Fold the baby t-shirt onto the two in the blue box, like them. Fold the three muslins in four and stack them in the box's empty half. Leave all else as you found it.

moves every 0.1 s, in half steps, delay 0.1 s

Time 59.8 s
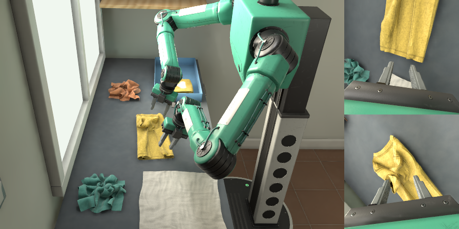C534 R492728596476597510591526467055e499648678 L501733538461592501591539514039e540670447

R502496501496500494500
R502498501
hold
R500498500500500500496
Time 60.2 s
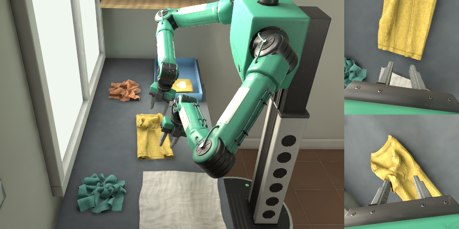C534 R492727596481598507592520467055e500647681 L501732537466594501593534515039e539668447

R489500500499500497500
R477500499498498495500
R468502498497498492500
R463504495498498490500
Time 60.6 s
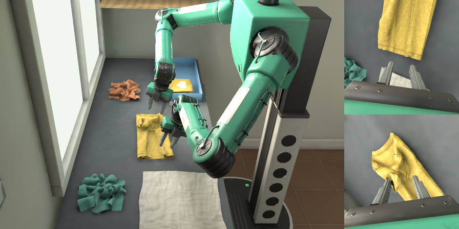C534 R488727595484598506593517467051e500646681 L501732537466594501593534515039e539668447

R461506495498498490500
R462508497496498490500
R466512499496498490500
R470516498497498492500
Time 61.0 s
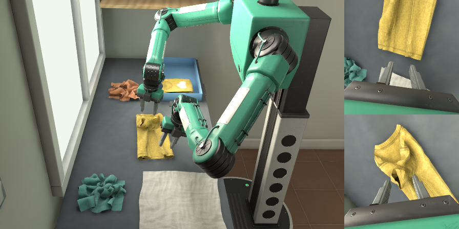C534 R480729594492600504594509468051e499646680 L501732537466594501593534515039e539668447

R477518497496498494500
R484520498498500495500
R491524501498500495500
R494526500497500497500e499510491
